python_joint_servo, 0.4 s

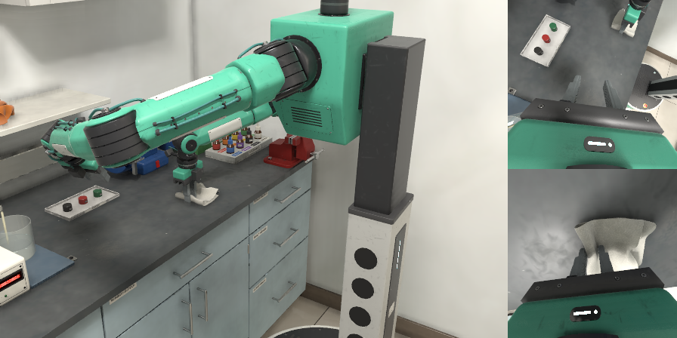R joints 51 11 -85 75 51 -81 64, 546 3 14, 0 -7 -100, 4 -100 7, 23. L joints 60 69 -79 93 117 -53 -69, 582 365 217, 17 -62 -77, -97 -26 0, 45. Torso joints 799. Base. Camera -520 1298 832, 49 -78 -39, -85 -53 1
right.servo_j([0.892, 0.190, -1.477, 1.301, 0.899, -1.419, 1.116])
right.gripper.move(0.023)
left.servo_j([1.053, 1.210, -1.370, 1.618, 2.045, -0.927, -1.207])
left.gripper.move(0.045)
torso.move(0.799)
base.move(0.000, 0.000, 0.000)

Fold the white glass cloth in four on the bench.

right.servo_j([0.895, 0.187, -1.486, 1.291, 0.894, -1.437, 1.117])
right.gripper.move(0.013)
left.servo_j([1.054, 1.210, -1.370, 1.618, 2.045, -0.928, -1.206])
